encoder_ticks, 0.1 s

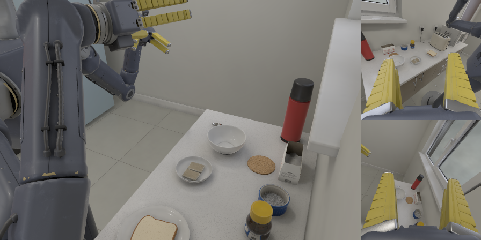R joints 78 43 -28 140 -130 78 -3, 457 -84 560, 57 81 -11, 77 -49 40, 110. L joints 7 39 55 138 -93 111 -34, 318 349 354, 47 -86 -18, -83 -50 25, 110. Camera 570 -668 687, -12 83 -54, 99 13 -2
2940,2532,1727,3640,565,2940,2009,110,2128,2487,2674,3617,993,3309,1662,110

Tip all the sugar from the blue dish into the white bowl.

2940,2532,1727,3640,565,2940,2009,110,2128,2487,2674,3617,993,3309,1662,110
